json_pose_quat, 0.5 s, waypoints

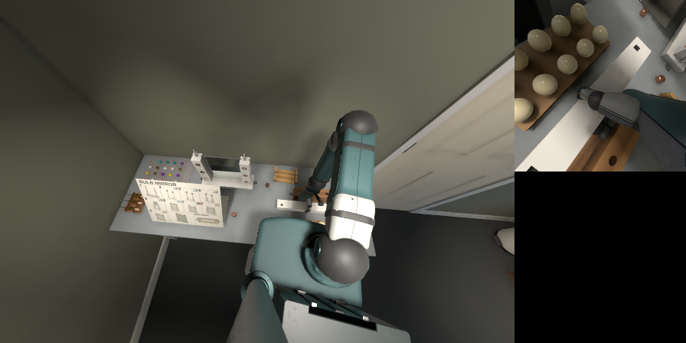R 375 -49 65, 7 -60 -80, -8 79 -60, 0, tips 82 61 85, 20 37 111, 5 40 110. Base. Head 12 62. Camera 3 187 1028, 46 10 -88, 22 -98 0
{"arm": {"position": [0.375, -0.049, 0.065], "rotation": [0.020, -0.049, 0.947, -0.317], "gripper": 0.000, "thumb": [0.082, 0.061, 0.085], "index": [0.020, 0.037, 0.111], "middle": [0.005, 0.040, 0.110]}, "base": [0.000, 0.000, 0.000], "head": [0.218, 1.082]}

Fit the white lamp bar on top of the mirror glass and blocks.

{"arm": {"position": [0.375, -0.049, 0.075], "rotation": [0.017, -0.054, 0.947, -0.317], "thumb": [0.057, 0.079, 0.080], "index": [0.019, 0.034, 0.110], "middle": [0.005, 0.039, 0.109]}, "base": [0.000, 0.000, -0.001]}
